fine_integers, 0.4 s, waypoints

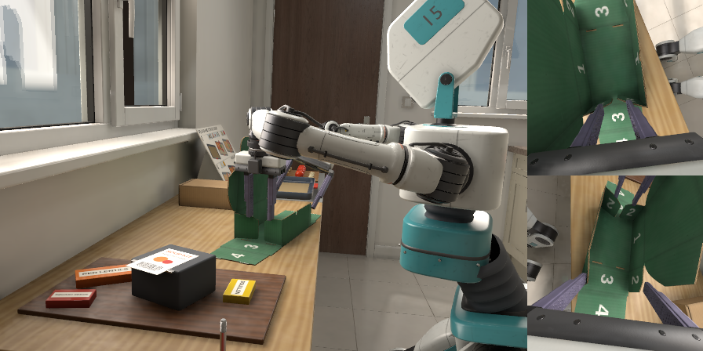R 519 -168 860, 22 51 -83, 96 5 29, 128. L 504 106 862, 2 -9 -100, -100 -5 -1, 51. Base. Camera -40 1168 1163, 45 -88 -16, -89 -46 3
51869,-16804,86010,-18717,-21423,-8336,12775,50438,10560,86195,22364,-21242,1216,5060,0,0,0

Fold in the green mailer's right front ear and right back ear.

53887,-16642,85650,-18733,-21408,-8310,12800,50479,10656,84988,22357,-21220,1016,5231,-9,4,-1
